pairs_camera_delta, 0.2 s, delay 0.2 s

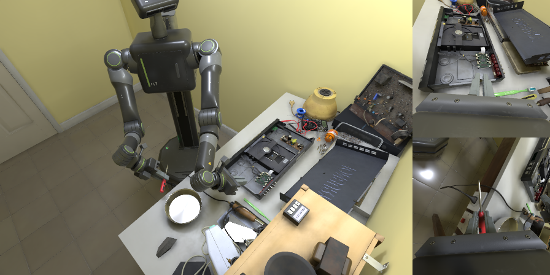R -185 181 968, 67 52 52, 74 -41 -53, 14. L 148 176 887, 78 13 61, 48 51 -71, 6. Camera 846, -9 -69 -72

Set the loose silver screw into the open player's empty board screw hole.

R: position x=+0 y=+0 z=+0 grip=-13 | L: position x=+7 y=+0 z=+11 rotation rx=+7.0 ry=+0.7 rz=+1.9 grip=+1
